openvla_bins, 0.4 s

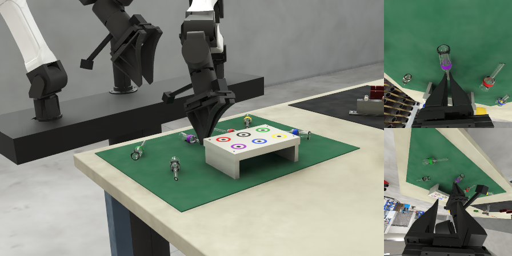R -110 -107 1050, 63 77 -13, 43 -21 88, 44. L 25 26 1054, 22 96 -14, 68 -5 73, 6. Camera 359, -5 -95 -30

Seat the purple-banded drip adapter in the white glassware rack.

131 128 129 125 127 127 150 128 127 129 129 128 129 6
